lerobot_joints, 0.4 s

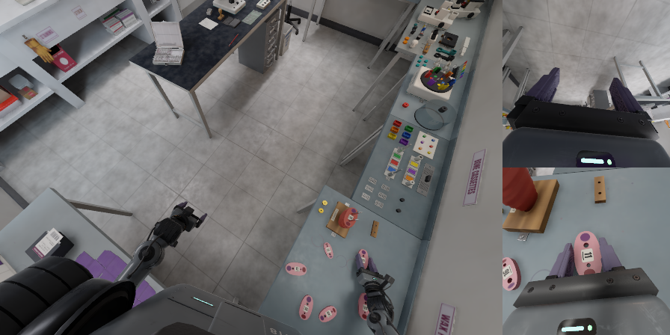R joints -19 45 -35 55 23 20 -120, 287 -539 23, 79 0 -61, 0 -100 0, 47. L joints -52 14 0 128 0 -50 1, 231 292 183, 44 5 -90, 19 97 15, 94. Torso joints 657. Base. Camera 213 18 984, 34 12 -93, 32 -95 0
{"right_j1.pos": -19.3, "right_j2.pos": 44.9, "right_j3.pos": -35.5, "right_j4.pos": 54.9, "right_j5.pos": 23.2, "right_j6.pos": 19.7, "right_j7.pos": -120.1, "right_grip.pos": 50, "left_j1.pos": -51.9, "left_j2.pos": 14.1, "left_j3.pos": 0.1, "left_j4.pos": 127.9, "left_j5.pos": -0.4, "left_j6.pos": -50.2, "left_j7.pos": 0.7, "left_grip.pos": 100, "t1.pos": 656.7, "forward.pos": 0.0, "left.pos": 0.0, "turn_left.pos": 0.0}

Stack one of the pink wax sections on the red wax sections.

{"right_j1.pos": -32.2, "right_j2.pos": 57.9, "right_j3.pos": -29.6, "right_j4.pos": 81.4, "right_j5.pos": 25.6, "right_j6.pos": 3.8, "right_j7.pos": -117.4, "right_grip.pos": 40, "left_j1.pos": -51.9, "left_j2.pos": 14.1, "left_j3.pos": 0.3, "left_j4.pos": 128.1, "left_j5.pos": -0.5, "left_j6.pos": -50.4, "left_j7.pos": 0.8, "left_grip.pos": 100, "t1.pos": 655.9, "forward.pos": 0.1, "left.pos": 0.1, "turn_left.pos": 0.0}
